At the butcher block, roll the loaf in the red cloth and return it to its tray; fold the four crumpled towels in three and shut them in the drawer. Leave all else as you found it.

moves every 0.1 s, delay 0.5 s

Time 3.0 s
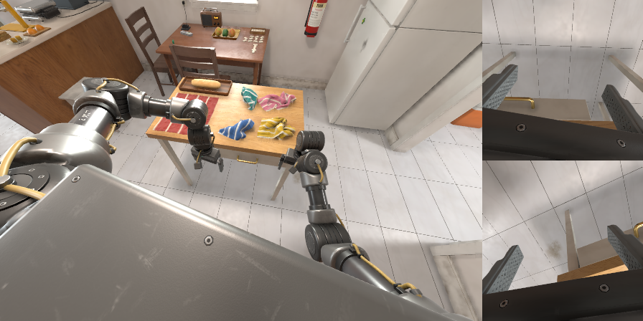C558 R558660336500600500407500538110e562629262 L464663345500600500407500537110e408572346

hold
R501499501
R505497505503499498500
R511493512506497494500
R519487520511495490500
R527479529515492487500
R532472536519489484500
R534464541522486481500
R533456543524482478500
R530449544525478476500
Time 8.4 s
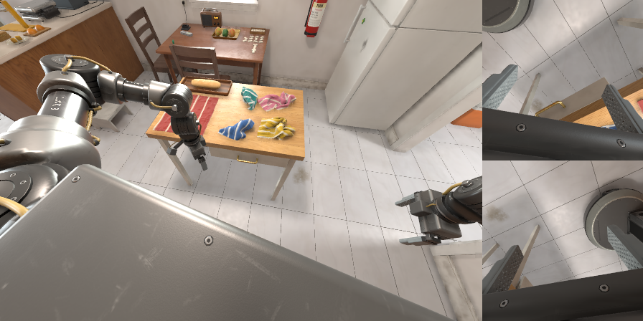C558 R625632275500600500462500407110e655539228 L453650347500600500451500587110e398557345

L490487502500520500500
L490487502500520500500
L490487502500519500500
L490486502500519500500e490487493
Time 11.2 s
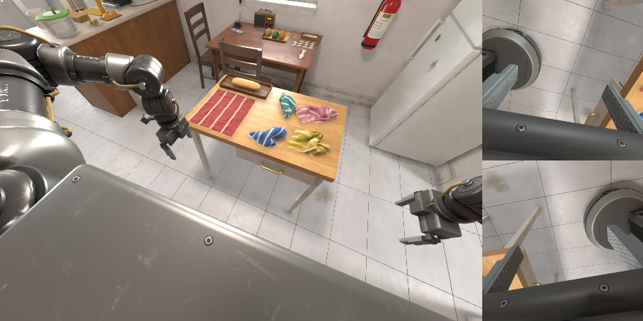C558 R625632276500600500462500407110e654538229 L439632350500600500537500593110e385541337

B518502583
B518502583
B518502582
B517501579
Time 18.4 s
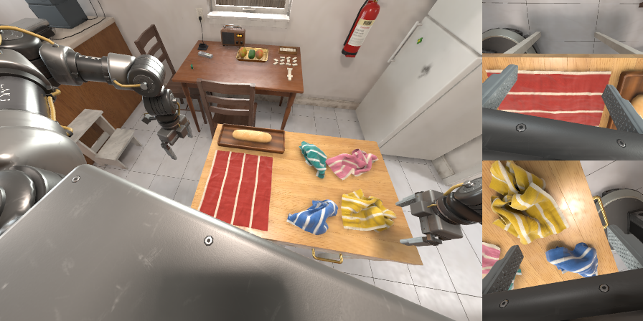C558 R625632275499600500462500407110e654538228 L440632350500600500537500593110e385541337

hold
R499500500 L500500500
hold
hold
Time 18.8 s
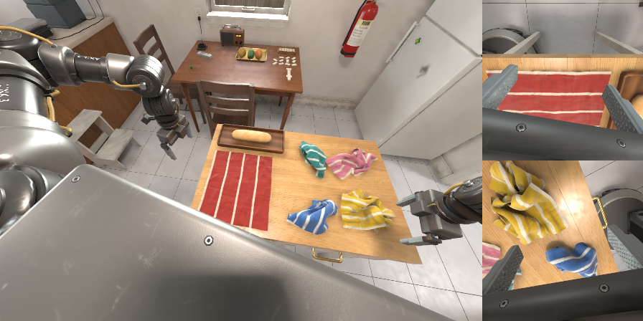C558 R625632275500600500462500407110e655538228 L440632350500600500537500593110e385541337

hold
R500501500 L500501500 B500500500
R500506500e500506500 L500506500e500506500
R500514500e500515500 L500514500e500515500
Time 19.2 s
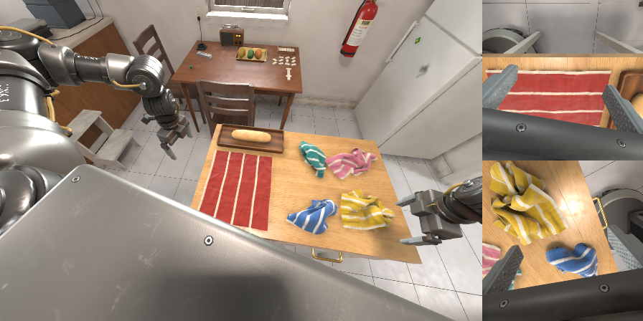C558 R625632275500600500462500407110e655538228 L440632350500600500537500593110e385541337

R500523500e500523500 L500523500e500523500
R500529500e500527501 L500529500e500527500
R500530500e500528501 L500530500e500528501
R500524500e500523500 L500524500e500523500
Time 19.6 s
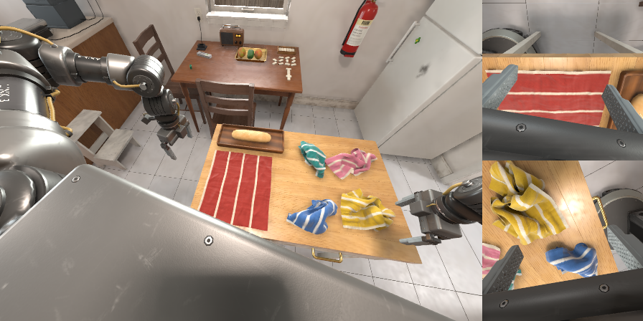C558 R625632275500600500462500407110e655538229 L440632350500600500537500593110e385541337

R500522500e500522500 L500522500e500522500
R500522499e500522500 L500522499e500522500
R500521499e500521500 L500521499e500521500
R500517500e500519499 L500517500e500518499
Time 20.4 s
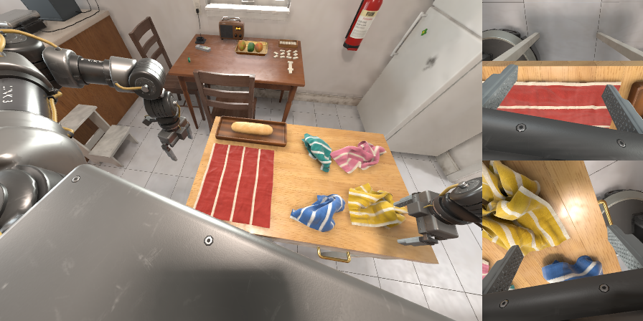C558 R625634275500600500462500407110e655539229 L440634350500600500537500593110e386542337

hold
hold
L509497506500499500500
L518493512501498500500
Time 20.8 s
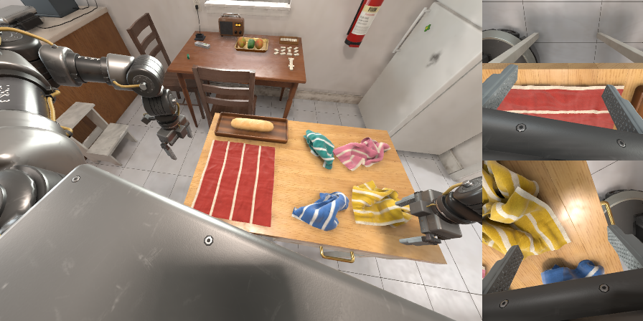C558 R625632275500600500462500407110e655539228 L440632350500600500537500593110e385542337

R500500500 L525491516501497500500
L527491516501497500500e526487515
L527492517501496500500e527482514
L526493517501497500500
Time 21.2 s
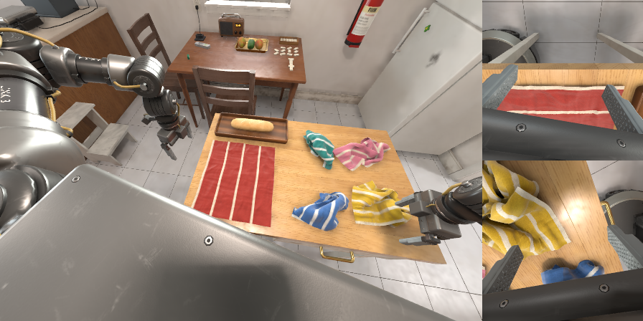C558 R625633275500600500462500407110e655539228 L440633350500600500537500593110e385542337

L525494517501497500500
L526495517501497500500
L527497518501497499500
L527498518501497499500
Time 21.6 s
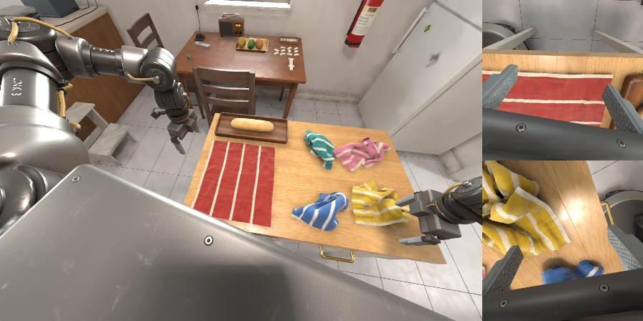C558 R625632275500600500462500407110e655539228 L449629356500600501534499594110e393539342

L527499518501497500500
L527499518501497500500
L528500518501498500500
L528501518501498499500e528497507
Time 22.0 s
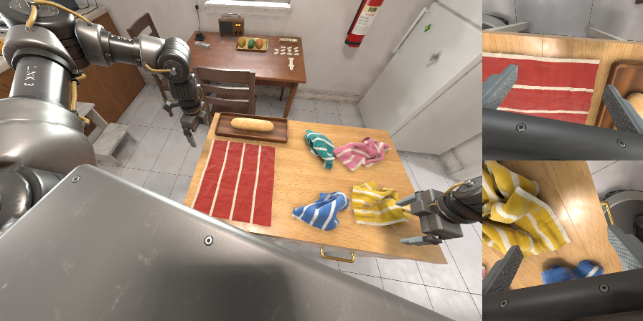C558 R625632275500600500462500407110e655539228 L459626363500600502530498595110e404534347

L528502518502498499500e531500507
L527502519502498500500e530500506
L528502518501498500500
L528502519501498500500
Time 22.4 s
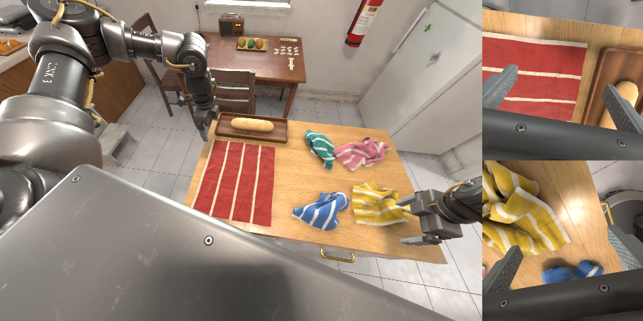C558 R625632275500600500462500407110e655539228 L471626371500600503526497597110e417534351

L529502519501498499500
L529503519501498499500
L529504519501498499500
L528505519502498500500
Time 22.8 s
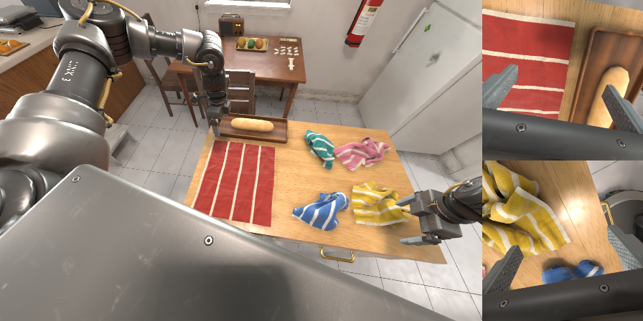C558 R625632275500600500462500407110e655539229 L482627378500600505523495597110e429535354

L529506520502498500500
L529507520501498500500
L530507520501498500500
L530507520501498500500
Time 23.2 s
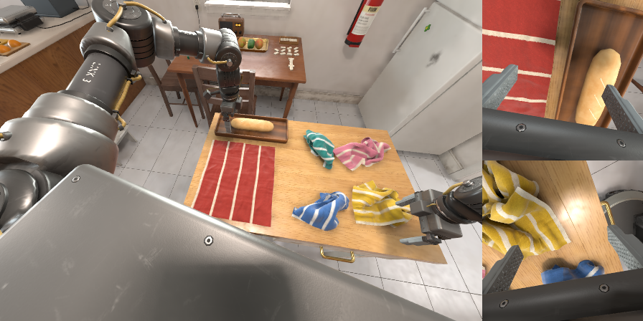C558 R625632275500600500462500407110e655539228 L492628384501600505521495598110e438536355

L530508520502498499500
L528509519502498499500
L519507513
hold
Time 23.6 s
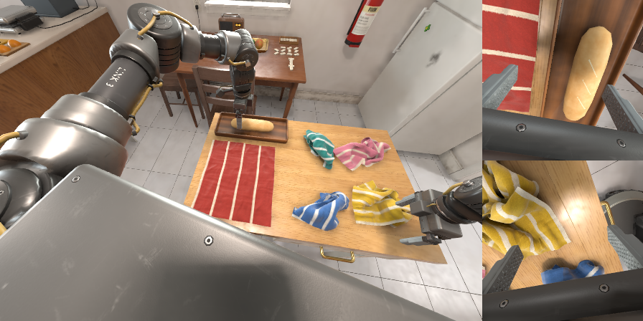C558 R625632275500600500462500407110e655539228 L503630392501600507518493598110e453539354

hold
hold
hold
hold
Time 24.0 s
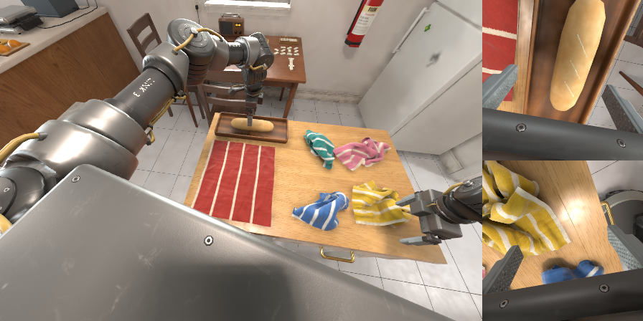C558 R625632275500600500462500407110e655539228 L514634399501600508516492598110e470545351

L501506503500500500496
L501513506500500500492
L500518507
L499518508501500500490
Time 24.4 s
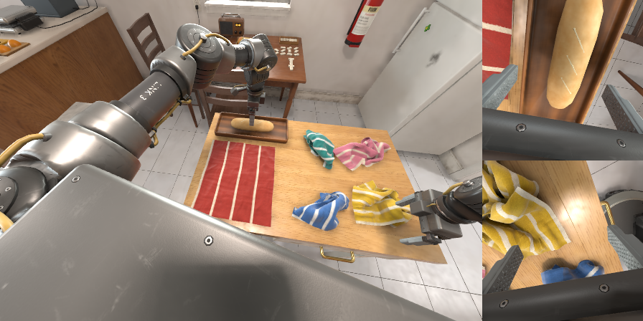C558 R625632275500600500462500407110e655539228 L515634400501600509515491598110e475547350

L499517508
L499516507501500500496
L500515505501500500500
L500515504
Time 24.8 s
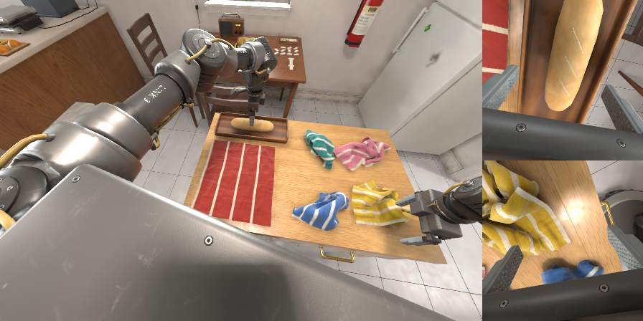C558 R625632275500600500462500407110e655539229 L515637401501600508515491598102e476549349

L501514503
L501514502
L500513502
L500513501
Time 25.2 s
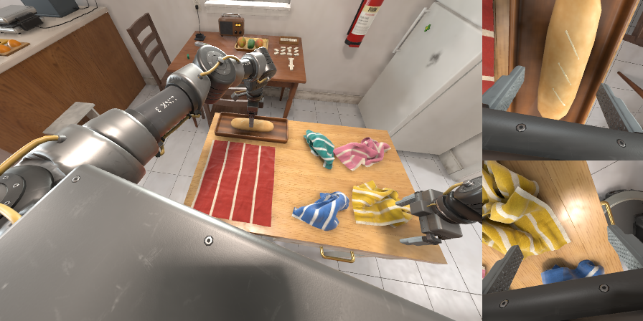C558 R625632275500600500462500407110e655539228 L515644404501600509515491598094e482557346

L500512502
L500512501
L500512501
L500511501
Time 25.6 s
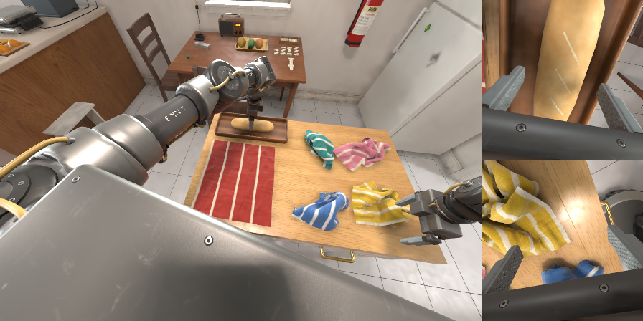C558 R625632275500600500462500407110e655539228 L515650405501600510515490598094e486563343

L500511500
L500510500
hold
hold
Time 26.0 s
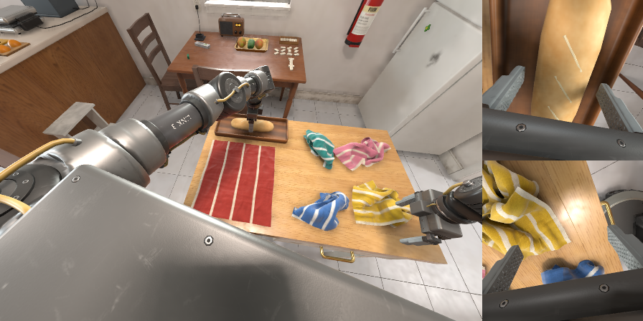C558 R625632275500600500462500407110e655539228 L515654405501600510515490598094e488568341

L500500500
hold
hold
L500500500500500500497
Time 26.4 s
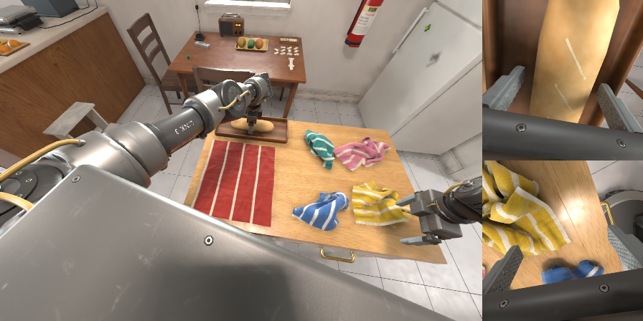C558 R625632275500600500462500407110e655539228 L515658405501600510515490598094e488571340

hold
L500500500500500500497
hold
L499500500500500500497
hold
L499500500500500500497
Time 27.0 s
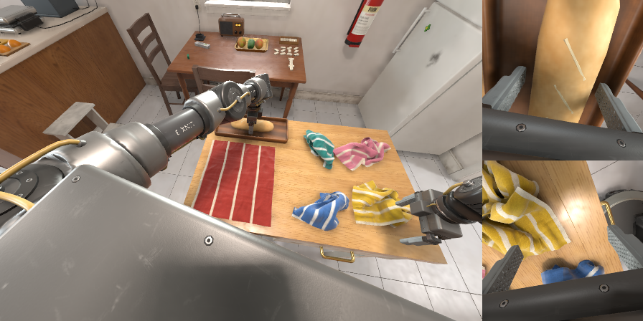C558 R625632275500600500462500407110e655539228 L515658405501600510515490598091e488571340

hold
L500500500500500500497
hold
L500500499500500500497
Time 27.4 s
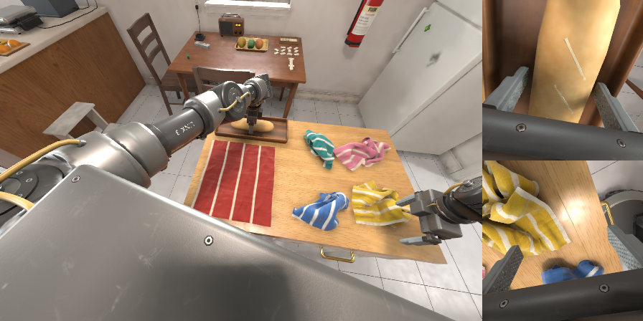C558 R625632275500600500462500407110e655539228 L515658405501600510515490598085e488572340

hold
L500500500500500500497
hold
L500500500500500500497
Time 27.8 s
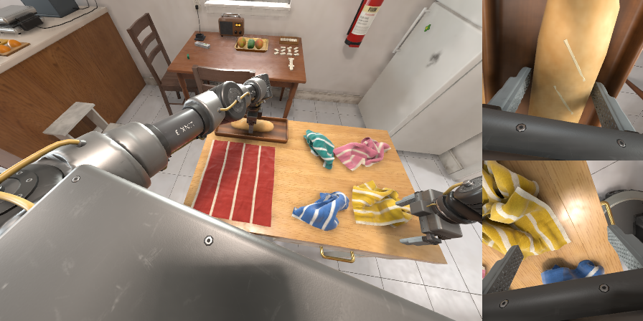C558 R625632275500600500462500407110e655539228 L515658405501600510515490598079e488572340

hold
hold
L500499500500500500497
hold
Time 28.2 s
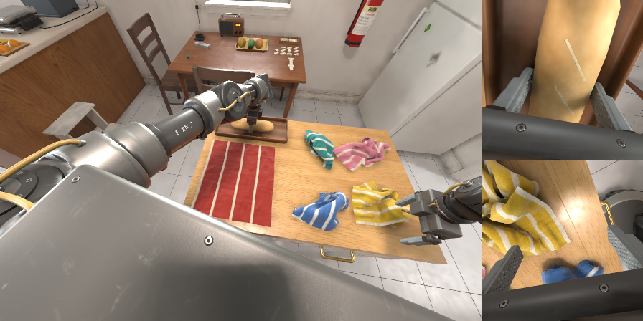C558 R625632275500600500462500407110e655539228 L515658405501600510515490598073e488571340

hold
L500500500500500500497
hold
hold
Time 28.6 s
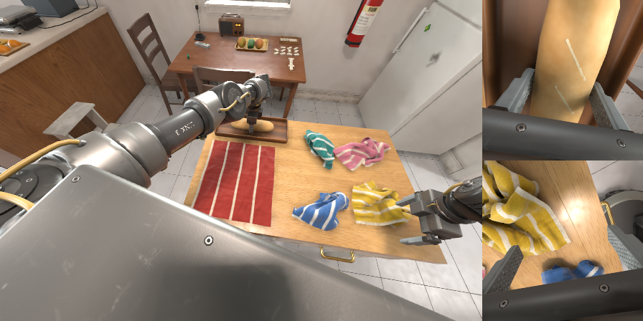C558 R625632275500600500462500407110e655539228 L515658405501600510515490598069e488572340

L500500500500500500497
hold
L499498500
L499491500500500500497
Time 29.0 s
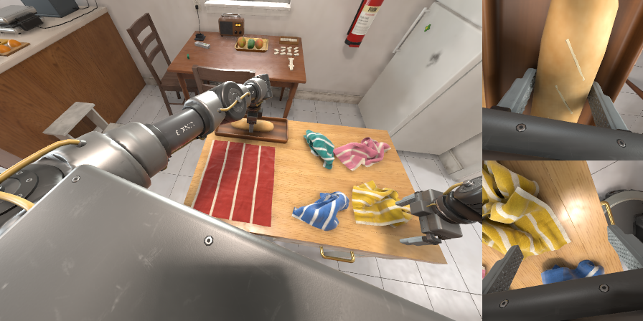C558 R625632275500600500462500407110e655539228 L515658405501600510515490598066e488572340

L499483500
L500478499e498482505
L500478498e496481506
L500481497500500500497e495484505
L499483497500500500496e493485507
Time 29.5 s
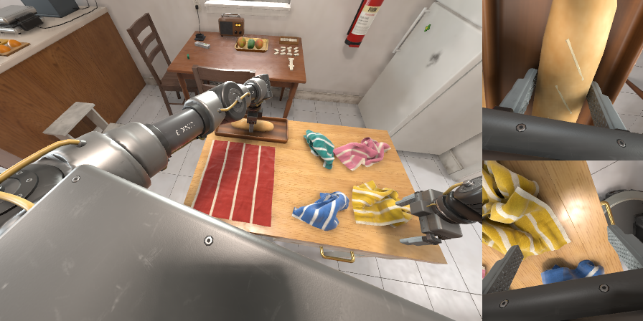C558 R625632275500600500462500407110e655539228 L515658405501600510515490598063e488571340

L499486496500500500508e491487507
L498489495e487487509
L497492490500500500508
L495494484
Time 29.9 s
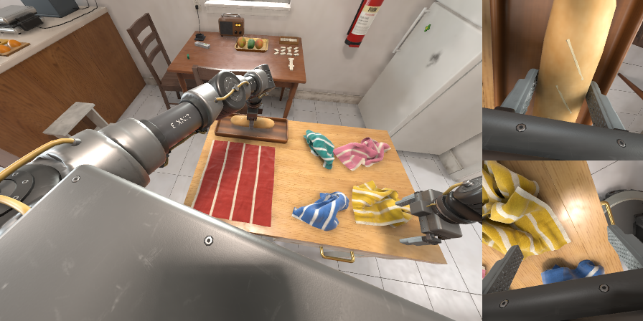C558 R625632275500600500462500407110e655539228 L515651405501600510515490598061e487566342

L493494475
L490494467
L487495459
L486495454
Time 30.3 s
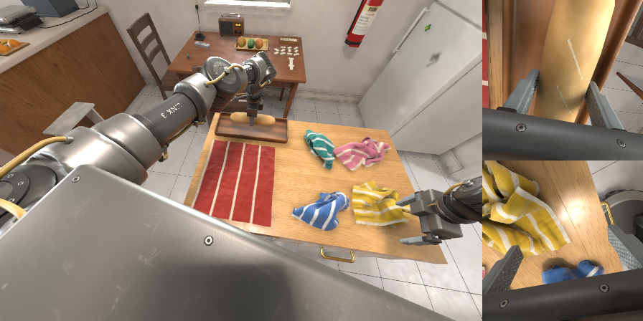C558 R625632275500600500462500407110e655539228 L515646404501599510515490598059e484560345

L486497453e464494507
L487499454e472493504
L487501454e479493503
L486503453e483492502
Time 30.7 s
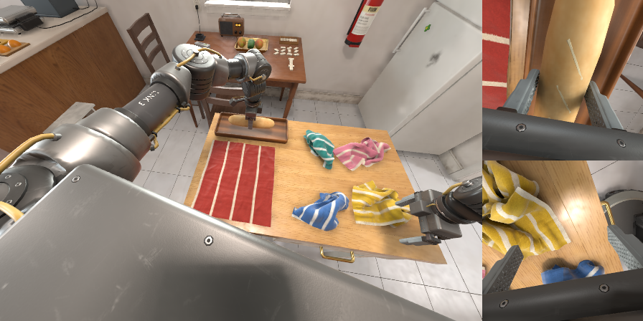C558 R625632275500600500462500407110e655539228 L512644395501599511515489598059e467556352

L486506451e486494501
L486508450e490498501
Re500499500 L487509451e495497500
L487510455e499499500
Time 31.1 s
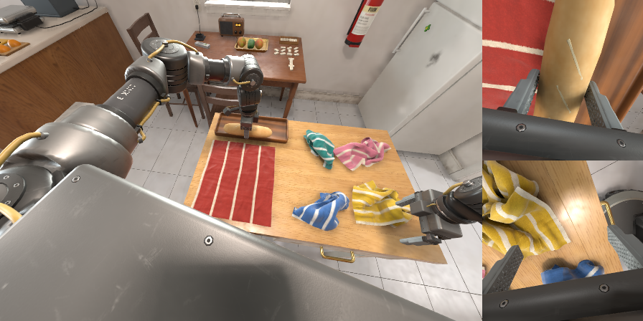C558 R625632275500600500462500407110e655539228 L507642379502599511515489598058e452553355

L490509465e501500500
L492513473e501508500
L496511485e500509500
L498510492e500508500
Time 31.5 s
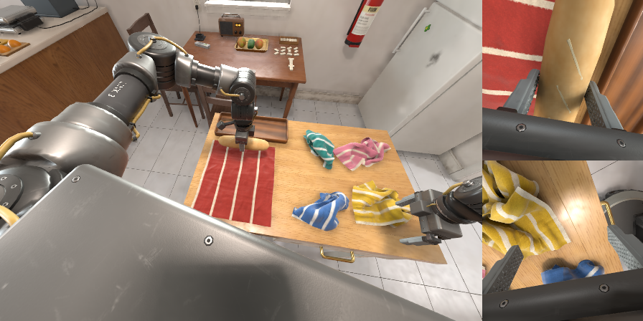C558 R625632275500600500462500407110e655538228 L502644361502599511515489598058e446551355

L499510496e501506500
L499511497
L499511497
L499512498
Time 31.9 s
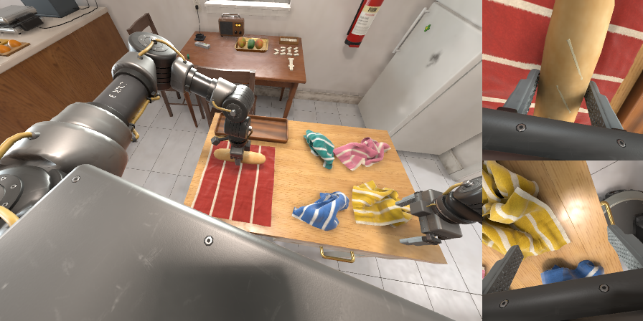C558 R625632275500600500462500407110e655538229 L498648346501599510515489598059e446553355

L499512498
L499512499
hold
L500503500
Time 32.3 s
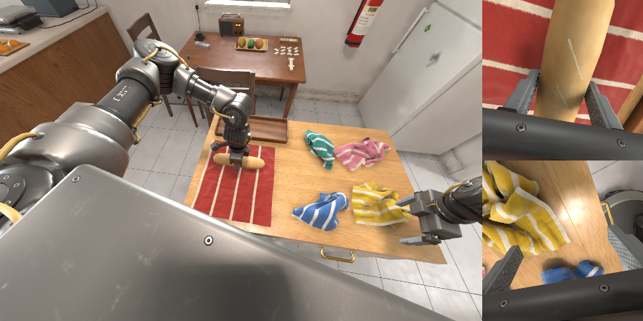C558 R625632275500600500462500407110e655538229 L497652344501599510515490598059e446555355

hold
hold
L500500500500500500511
hold
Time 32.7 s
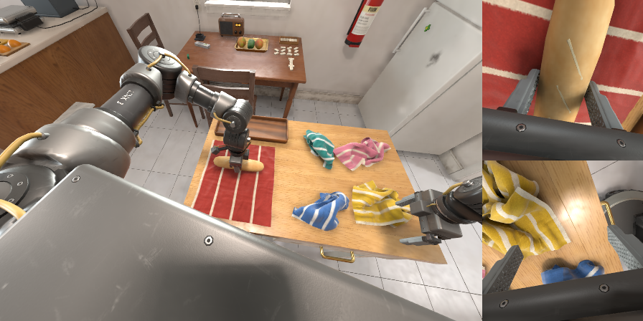C558 R625632275500600500462500407110e655538228 L497657343501599510515490598059e447559355

hold
hold
L499499500500500500509
hold
L500500500
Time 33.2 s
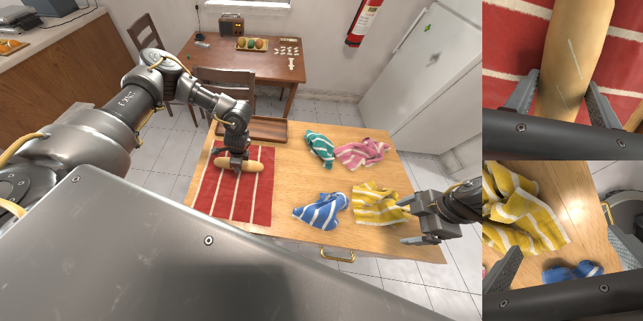C558 R625632275500600500462500407110e655538229 L497658344501599510515490598059e447560355

hold
L500500499500500500510
hold
hold
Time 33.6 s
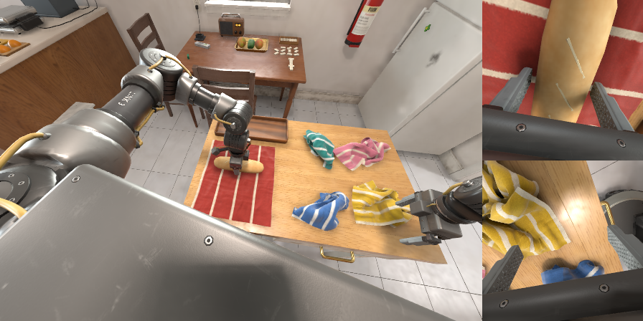C558 R625632275500600500462500407110e655538229 L497658344501599510515490598079e447560355

hold
hold
hold
L500498500
